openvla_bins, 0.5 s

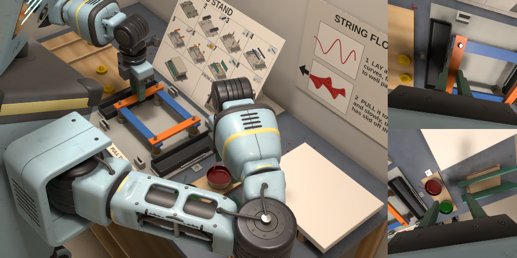R 76 85 1134, 1 72 69, 43 62 -65, 62. L -157 -100 1427, 1 71 70, 60 55 -57, 21. Base. Camera 995, -1 -72 -69

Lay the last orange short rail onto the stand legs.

128 128 128 128 128 128 144 128 128 128 128 128 128 78 128 128 128
